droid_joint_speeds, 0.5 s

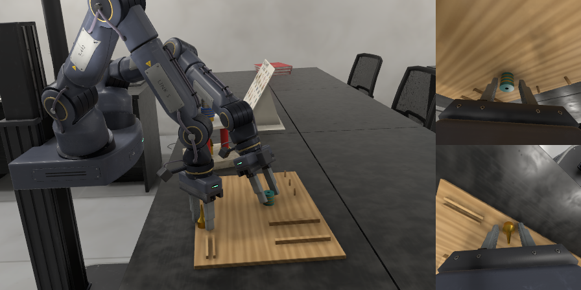R joints 22 39 -10 107 -25 27 -47, 401 -386 25, 0 0 -100, -63 77 0, 42. L joints -37 90 9 43 -37 38 20, 569 -280 35, 33 -28 -90, 65 76 0, 46. Torso joints 504. Base. Camera 472 -1220 483, -3 95 -31, 100 1 -6

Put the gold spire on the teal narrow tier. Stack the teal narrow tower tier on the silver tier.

[0.00, 0.00, 0.01, 0.00, 0.00, 0.00, -0.01, 0.68, 0.00, -0.01, -0.01, 0.03, -0.01, -0.03, 0.02, 0.65, 0.000, 0.000, 0.000, 0.000]
